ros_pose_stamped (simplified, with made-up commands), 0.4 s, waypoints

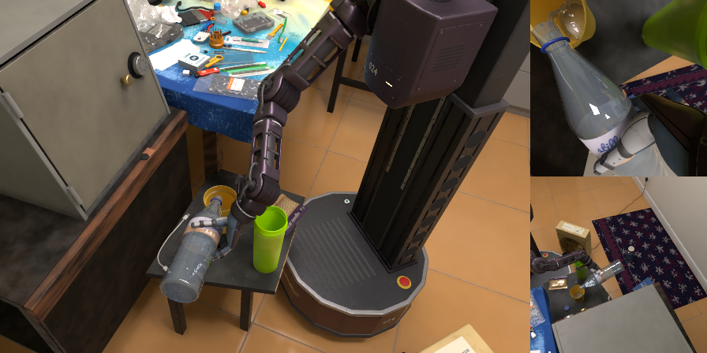R 559 34 177, 96 -17 -24, -18 30 -94, 77, tips 13 -7 104, 17 83 105, 4 83 105, -10 84 102, -23 80 90. Camera 698 609 1041, -31 -60 -73, -92 39 6
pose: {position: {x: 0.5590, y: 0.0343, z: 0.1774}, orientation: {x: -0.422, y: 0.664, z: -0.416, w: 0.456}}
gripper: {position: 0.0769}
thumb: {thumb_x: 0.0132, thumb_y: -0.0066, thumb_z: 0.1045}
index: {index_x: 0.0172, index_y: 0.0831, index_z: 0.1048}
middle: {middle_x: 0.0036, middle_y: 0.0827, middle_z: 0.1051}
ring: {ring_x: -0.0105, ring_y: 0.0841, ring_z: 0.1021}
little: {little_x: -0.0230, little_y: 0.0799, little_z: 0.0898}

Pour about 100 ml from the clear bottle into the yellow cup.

pose: {position: {x: 0.5611, y: 0.0380, z: 0.1536}, orientation: {x: -0.480, y: 0.654, z: -0.443, w: 0.382}}
gripper: {position: 0.0625}
thumb: {thumb_x: 0.0124, thumb_y: 0.0094, thumb_z: 0.1073}
index: {index_x: 0.0172, index_y: 0.0727, index_z: 0.1063}
middle: {middle_x: 0.0037, middle_y: 0.0707, middle_z: 0.1045}
ring: {ring_x: -0.0103, ring_y: 0.0826, ring_z: 0.1024}
little: {little_x: -0.0229, little_y: 0.0801, little_z: 0.0901}
